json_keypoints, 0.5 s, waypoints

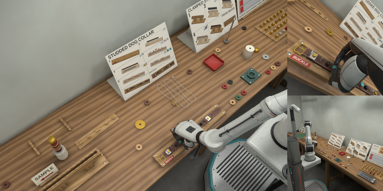R 418 416 29, 7 1 -100, 100 -3 7, 3, tips 24 48 153, 26 81 155, 9 64 89, -14 61 80, -31 60 72. Base. Camera 135 929 1361, 40 -36 -85, -67 -74 0
{"arm": {"points": [409.7, 414.4, 148.8, 406.8, 415.9, 28.3, 430.0, 415.2, 30.0], "thumb": [23.8, 48.1, 152.8], "index": [25.9, 81.4, 155.1], "middle": [9.2, 63.9, 89.0], "ring": [-14.5, 60.7, 79.6], "little": [-31.2, 59.5, 72.2]}, "base": [0.0, 0.0, 0.000]}

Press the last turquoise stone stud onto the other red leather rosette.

{"arm": {"points": [411.3, 413.4, 146.8, 405.1, 414.6, 26.1, 434.7, 413.8, 28.2], "thumb": [23.7, 43.7, 153.5], "index": [24.9, 86.2, 155.1], "middle": [9.2, 63.5, 89.7], "ring": [-14.8, 60.9, 79.3], "little": [-30.5, 59.5, 73.0]}, "base": [-0.2, -1.0, 0.000]}
